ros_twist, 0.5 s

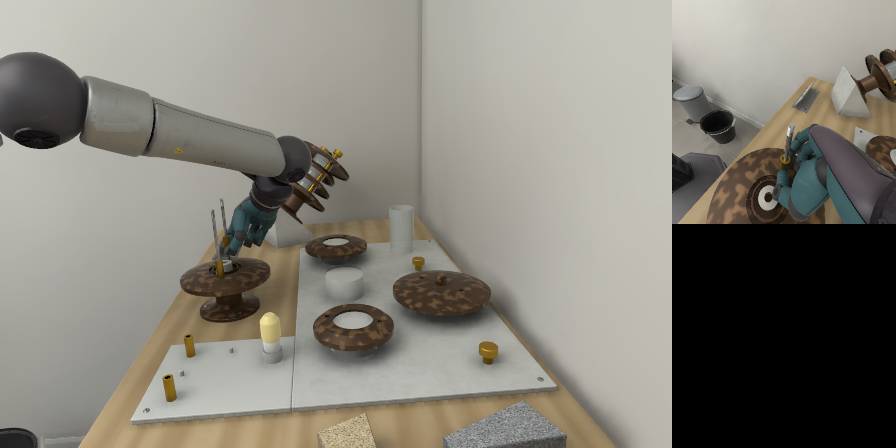R 409 403 910, -37 -34 -86, -53 84 -11, 2, tips 17 34 107, 18 58 107, 6 44 67, -10 42 60, -21 40 54. Base. Camera 853 -296 1197, -29 91 -28, 95 29 -5

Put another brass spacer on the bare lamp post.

twist: {linear: {x: 0.000, y: 0.000, z: 0.000}, angular: {x: 0.00, y: 0.00, z: 0.00}}
gripper: {position: 0.013}
thumb: {thumb_x: -0.002, thumb_y: -0.020, thumb_z: 0.003}
index: {index_x: -0.003, index_y: 0.022, index_z: 0.003}
middle: {middle_x: 0.000, middle_y: 0.000, middle_z: 0.005}
ring: {ring_x: 0.000, ring_y: -0.002, ring_z: 0.004}
little: {little_x: -0.001, little_y: 0.000, little_z: 0.002}
cmd_vel: {linear: {x: 0.000, y: 0.000}, angular: {z: 0.000}}
